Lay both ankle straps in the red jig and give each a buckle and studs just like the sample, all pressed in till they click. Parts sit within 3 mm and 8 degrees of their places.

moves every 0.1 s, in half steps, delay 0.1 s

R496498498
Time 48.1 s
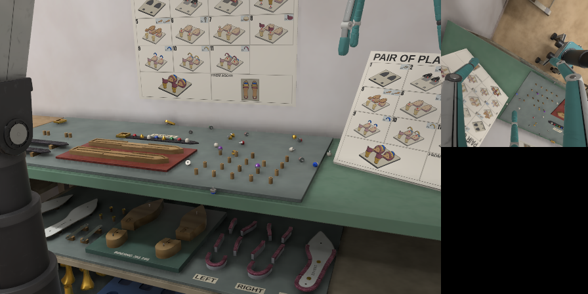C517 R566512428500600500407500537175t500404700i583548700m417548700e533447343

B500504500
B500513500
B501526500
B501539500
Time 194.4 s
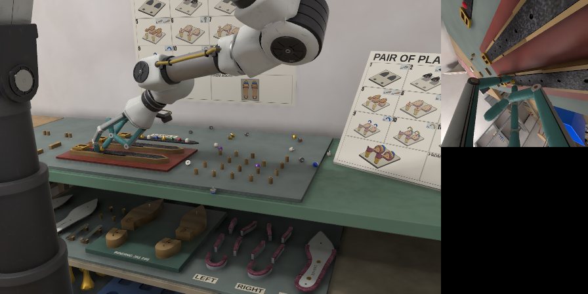C517 R420580510429565528497538407038t500484699i462478623m485509700e529503425

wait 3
R498486499
R501474498498500499500
R513468500496500494500
R530472501494500488500m499500499
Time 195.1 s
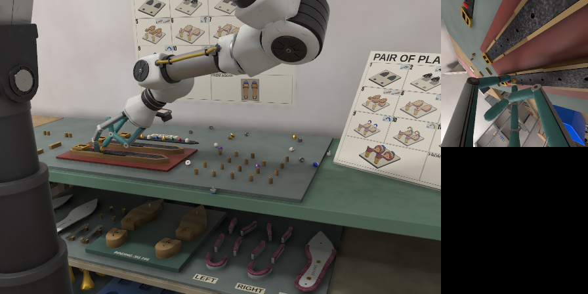C517 R420579510429565528497537407039t500483699i462478623m485509700e529503425

R567478504489500477500
R602482505485500466500
R632484506483500461500
R646486506483500458500
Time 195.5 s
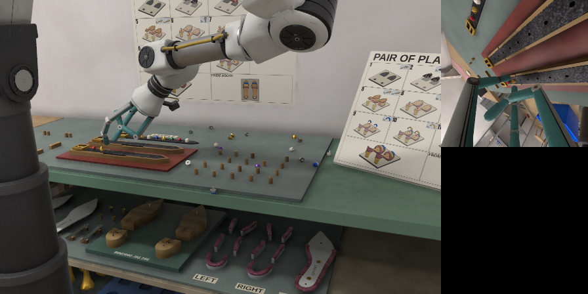C517 R430576511436573525501533406039t500483699i462478623m485509699e533497426

R652488507483500458500
R653490505481500457500
R655494506480500459500
R655494506482500460500
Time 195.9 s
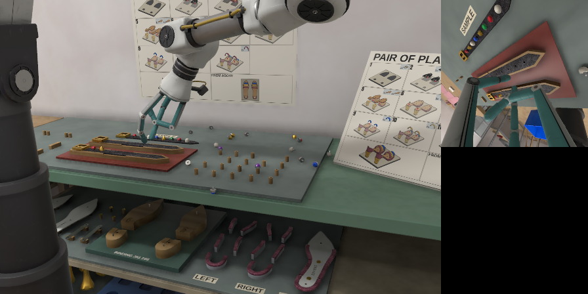C517 R455575512455587518507524403040t500483699i462478623m485509699e539486427

R657496507482500460500
R655496506484500459500
R652496507482500460500
R654496508483500458500
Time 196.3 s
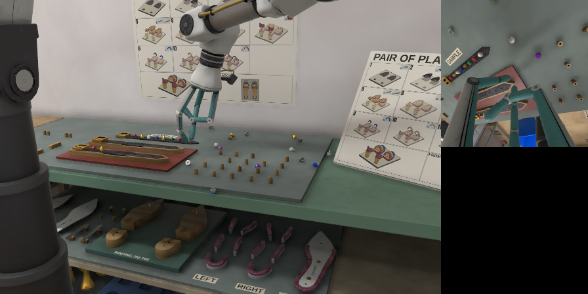C517 R482575513475596509511512401040t500483699i462478623m485509699e542478429

R654498508482500460500
R654500508483500458500
R652502507483500458500e494478530
R650502506483500458500
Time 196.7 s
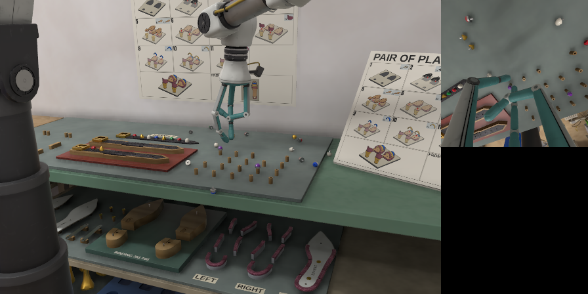C517 R508576514496600500512500401040t500483699i462478623m485509699e542474433

R639504507484500459500
R622504506487500463500
R592506502490500471500
R564504502492500480500
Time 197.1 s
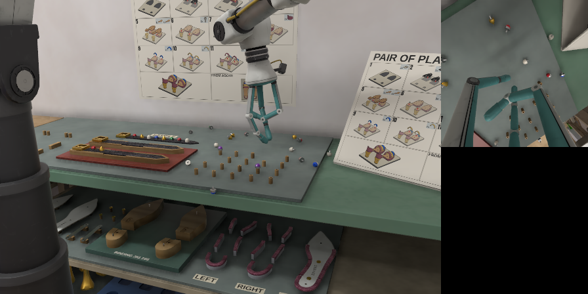C517 R533577515518598491511489401040t500483699i462478623m484509699e540472438

R533502501
R513500500498500495500
hold
hold
